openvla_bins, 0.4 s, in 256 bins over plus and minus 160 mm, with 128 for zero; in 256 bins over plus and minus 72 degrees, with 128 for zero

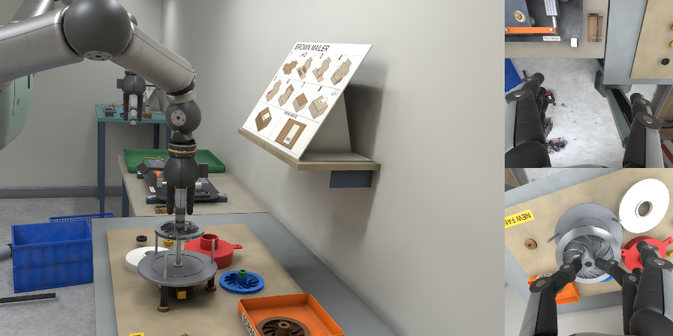R -161 116 1101, -7 97 23, -14 -24 96, 17, tips 0 -19 144, 23 78 145, 0 16 146, -23 78 145. L -395 -160 1637, -8 97 23, 24 24 -94, 126, tips 0 76 145, 23 -74 147, 0 -74 147, -23 -74 147. Base. Camera 572, 8 -97 -23

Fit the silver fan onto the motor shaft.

128 135 130 128 128 128 5 128 128 128 128 128 128 128 128 128 128 128 128 128 128 128 128 128 128 255 128 128 128 128 128 128 128 128 128 128 128 128 128 128 128
